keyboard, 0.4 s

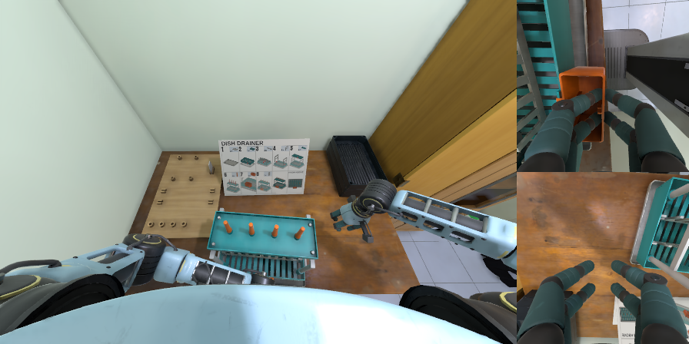R 307 622 201, 0 100 0, -100 0 -6, 22, tips 19 -19 131, 19 19 131, -19 19 131, -19 -19 131. L 3 752 -5, -1 100 -1, -8 -1 -100, 0, tips 19 7 130, 19 -6 131, -19 -6 130, -19 7 130. Base. Camera 830, 0 82 57, 100 0 0

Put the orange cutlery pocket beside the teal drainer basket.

L> z19 thumb 0 21 5 index 0 -28 10 middle 0 -26 10 ring 0 24 10
